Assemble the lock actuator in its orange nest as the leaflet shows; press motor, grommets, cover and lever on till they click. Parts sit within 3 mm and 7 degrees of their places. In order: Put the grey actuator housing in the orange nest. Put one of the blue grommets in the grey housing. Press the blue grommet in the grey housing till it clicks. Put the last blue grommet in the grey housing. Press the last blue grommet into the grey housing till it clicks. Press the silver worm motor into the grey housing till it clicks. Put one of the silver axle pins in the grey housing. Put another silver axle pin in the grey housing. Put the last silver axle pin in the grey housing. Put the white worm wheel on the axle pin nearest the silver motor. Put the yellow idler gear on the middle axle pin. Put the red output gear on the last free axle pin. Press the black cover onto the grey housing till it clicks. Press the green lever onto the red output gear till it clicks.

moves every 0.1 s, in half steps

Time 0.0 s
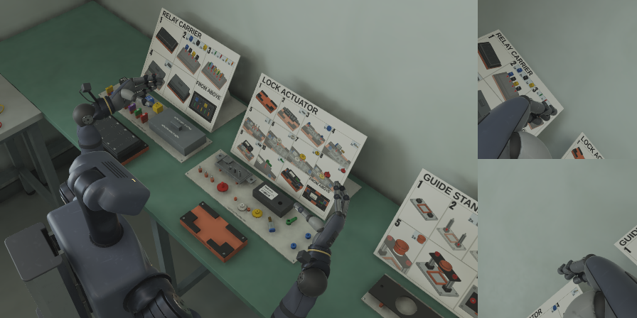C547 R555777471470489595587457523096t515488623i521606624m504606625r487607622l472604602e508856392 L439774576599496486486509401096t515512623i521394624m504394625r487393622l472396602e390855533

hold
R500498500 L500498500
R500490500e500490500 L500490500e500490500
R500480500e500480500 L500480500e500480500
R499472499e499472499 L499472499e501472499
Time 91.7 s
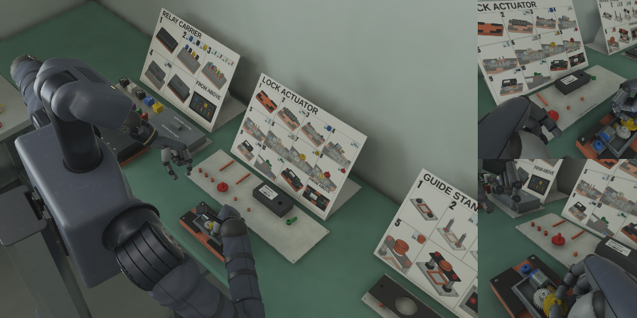C547 R486832488456588517536500593001t518534606i519556608m507544567r490542560l479540555e509789377 L460814525523581446408500460014t515474625i515433626m507456574r490460566l479461560e357738555

hold
hold
hold
R500502500t500501500i500498499 L514506502503490500500t500496499i500504499
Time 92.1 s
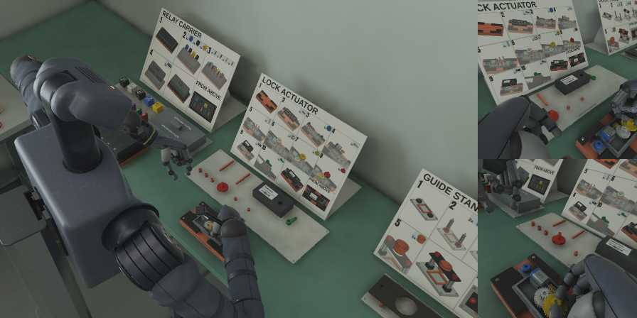C547 R486833488456588517536500593001t518534606i519556608m507544567r490542560l479540555e509789377 L460814525523581446408500460014t515474625i515433626m507456574r490460566l479461560e357738555

Rt500501500i500499500 L530512506506480500500t500495499i500505499m500500498r500500498l500500498
R500502500t500498500i500502500 L541514509507472501500t500497499i500502499m499500500r500500499l500500499
Rt500497501i500503500 L546516513509468503500t500498500i500502500m500500499r500499498l500500499
Rt500496500i499504499 L549518513509464503500t500502501i500498501m500500502r500500501l500500501
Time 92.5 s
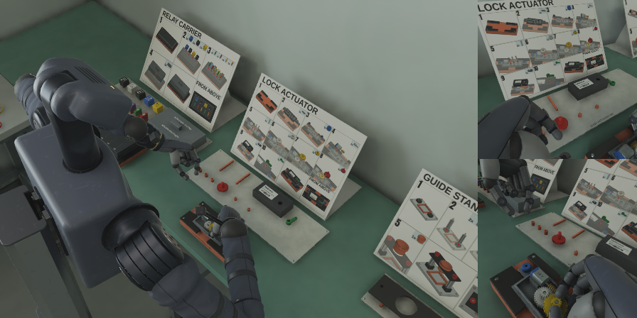C547 R486833488456588517536500593004t518532607i518558608m507544567r490542560l479540555e509789377 L468818527532583455418501443008t516469624i515437625m506457573r490460565l479461558e357754550

Rt500493499i499509499m500500502r500499501l500500501 L549518513509464503500m500500501e524602454
Rt499495499i499509499m500500504r500499503l500499502 L549518513510466504500
R500496500i499506500m500500505r500498503l500499504 L550518511510466504500
R500482500r500499503l500499503 L550520511509466505500
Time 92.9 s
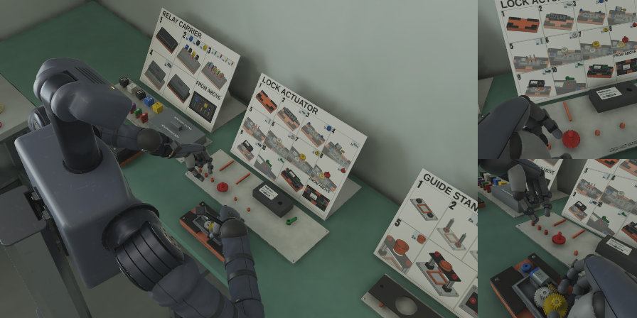C547 R486833488456588517536500593014t518526606i517567607m507543570r490541562l479539556e509789377 L478821530539586468433503426010t515471625i515435626m506457574r490460566l479461559e364776540

R504464496m499500503r500500502 L546522510507466504500
R524450484501506501500r500500502l500500501 L534526505504474504500
R543446469502512504500 L518526501504484504500
R561456453502516507500r500500501 L508516500
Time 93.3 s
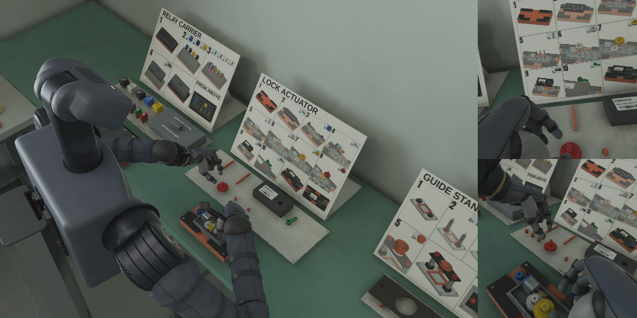C547 R489824485456588519539499592015t517526606i517568608m506543574r490540565l478539559e512785372 L487826533542589480450504413011t515471625i515435626m506457574r490460566l479461559e374789530

R570470445505518510500
R576478442505520510500
R577480444504520507500e512446432
R572482447504518507500
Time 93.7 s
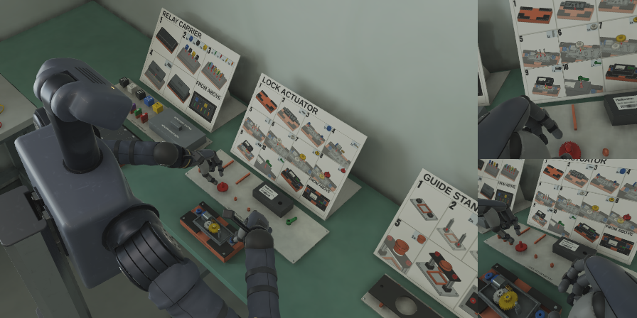C547 R507817472454584530553499585015t517526606i517568608m506543574r490540566l478539559e515775357 L487828533542589482451505413011t515471625i515435626m506457574r490460566l479461559e374789529

R564484453504516507500
R547488465503512506500
R530492476502508504500
R515496490
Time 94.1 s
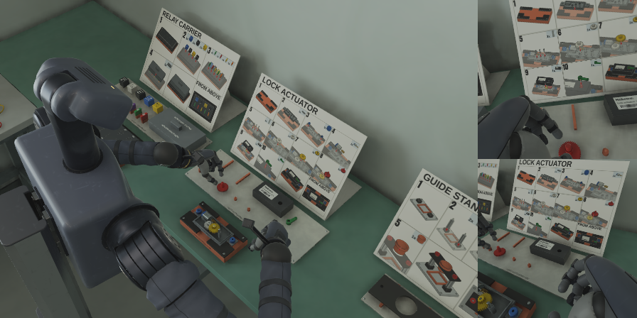C547 R518814465454581536561500579015t517526606i517568608m506543574r490540566l478539559e516767348 L487828533542589482451505413011t515471625i515435626m506457574r490460566l479461559e374789529

R506500497500502500500
hold
hold
L507508501
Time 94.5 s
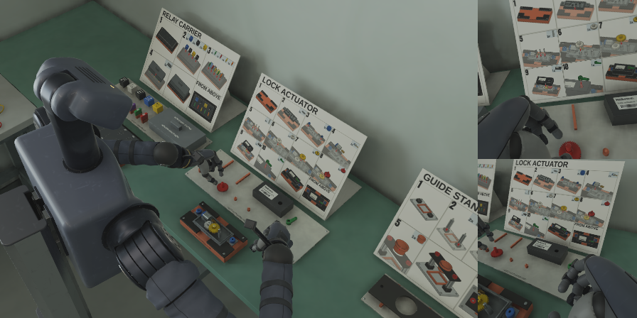C547 R518814464454581537562500579015t517526606i517568608m506543574r490540566l478539559e516767348 L487828533542589482451505413011t515471625i515435626m506457574r490460566l479461559e374789529

L514516502
L516524504500498500500
L511526502
L507522501
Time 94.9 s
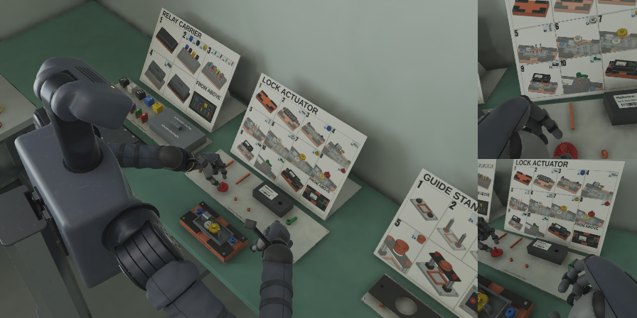C547 R518814464454581536562500579015t517526606i517568608m506543574r490540566l478539559e516767348 L490832533542589482452505412011t515471625i515435626m506457574r490460566l479461559e377791527

L501516501
L500508500
hold
hold
hold
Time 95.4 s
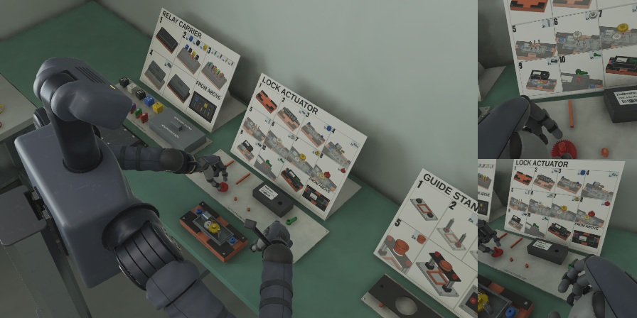C547 R518814464454581536562500579015t517526606i517568608m506543574r490540566l478539559e516767348 L490835534542589482452505412011t515471625i515435626m506457574r490460566l479461559e377792526

Lt500494500i500505500
hold
Lt499494500i500506500
Lt500495500i501506500
